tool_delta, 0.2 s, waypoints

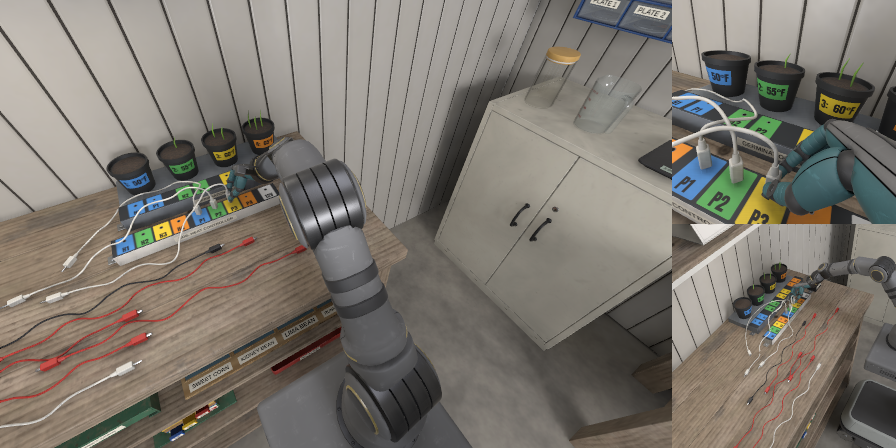R -265 516 551, -53 80 -30, -51 -2 86, 0, tips 14 32 104, 14 49 105, 6 38 53. Base. Head -30 49. Camera 571, 0 75 66, 100 0 0

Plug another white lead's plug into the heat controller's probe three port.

R493498510501501501500t504533481i506469481m500500500 B500499500 E502500
